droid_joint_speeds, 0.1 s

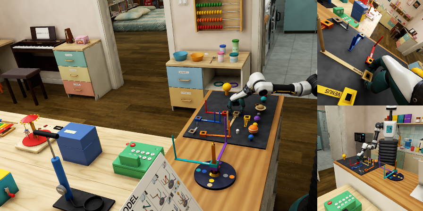R joints 9 9 93 -8 -69 37, 494 -331 25, 5 7 -100, 83 -55 0, 26, tips 15 26 124, 24 67 125, 7 67 125, -10 41 63, -21 40 57. Torso joints 443. Base. Camera 953 1098 894, -2 -89 -46, -99 9 -13

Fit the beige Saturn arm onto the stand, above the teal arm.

[0.01, 0.01, 0.08, 0.02, -0.09, -0.02, 0.88, 0.000, 0.000, 0.000, 0.000, 0.000, 0.000, 0.000, 0.000, 0.000, 0.000, 0.000, -0.015, 0.000, -0.001, -0.012, 0.000, 0.000, 0.000, 0.00]
